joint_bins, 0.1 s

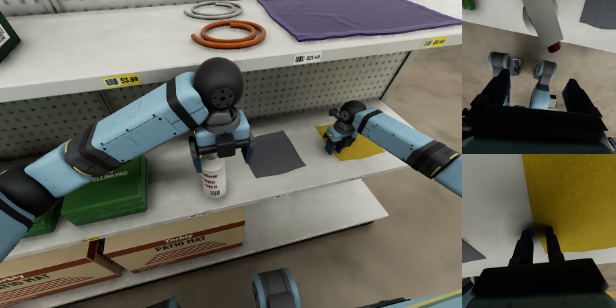R joints 27 52 -34 82 57 -85 14, 577 -531 616, 0 0 -100, -1 -100 0, 25. L joints 63 4 -68 107 67 -115 93, 427 -70 870, 0 0 -100, 0 -100 0, 94. Torso joints 151. Camera 143 -19 1218, 63 -16 -76, -24 -97 0

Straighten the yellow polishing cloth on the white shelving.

128 127 128 127 128 129 128 68 128 128 128 128 128 128 128 255 128
